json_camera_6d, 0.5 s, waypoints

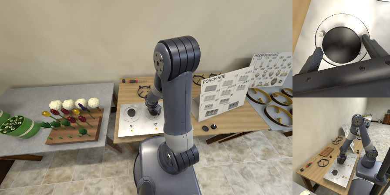R 61 102 772, 13 45 88, 77 52 -38, 89. Base. Camera 778, 0 -59 -81
{"arm": {"position": [0.061, 0.102, 0.772], "rotation": [0.625, -0.728, 0.281, 0.770, 0.516, -0.375], "gripper": 0.089}, "base": [0.000, 0.000, 0.000]}

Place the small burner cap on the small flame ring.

{"arm": {"position": [0.081, 0.078, 0.740], "rotation": [0.620, -0.732, 0.282, 0.773, 0.511, -0.375], "gripper": 0.063}, "base": [0.000, 0.001, 0.000]}
